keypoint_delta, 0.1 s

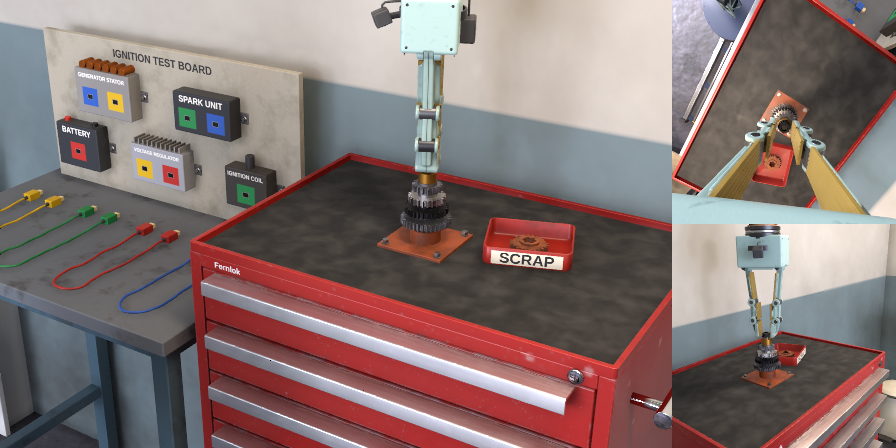R 133 543 1455, 0 100 0, 17 0 99, 29. Camera 693, 0 41 91, 100 1 0

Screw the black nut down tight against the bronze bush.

R500500500500500500500500500
